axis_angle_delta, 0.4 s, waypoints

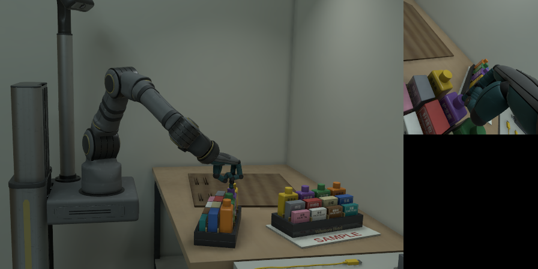R 407 -351 121, 22 12 -97, 96 15 23, 0, tips 18 37 68, 15 40 104, 5 37 62. Base. Camera 70 -1605 470, 19 97 -16, 98 -19 2

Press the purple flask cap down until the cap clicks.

position: -0.1 0.2 -1.4; rotation: 0.23 0.97 0.10 0.5; index: 0.0 0.2 0.0; middle: 0.0 0.0 0.0
base: 0.0 0.0 0.0
